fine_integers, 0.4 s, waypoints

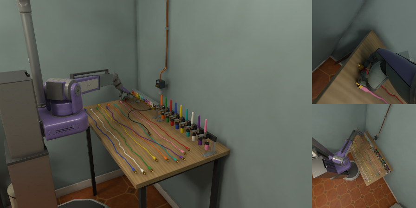R 618 471 -1, -16 -14 -98, 99 -5 -16, 0, tips 16 34 104, 19 59 104, 6 36 86, -9 31 79, -18 32 70. Base. Camera -190 -1332 742, 49 79 -36, 85 -53 0
61755,47097,-120,-22449,-21558,3433,0,1615,3445,10411,1888,5949,10410,627,3606,8642,-878,3124,7870,-1822,3226,7021,0,0,0

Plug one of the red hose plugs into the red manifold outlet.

61585,47203,-520,-22496,-21602,3369,52,1989,5169,9276,2241,4235,9172,626,3462,8298,-878,3024,7470,-1722,3176,6721,5,10,-2
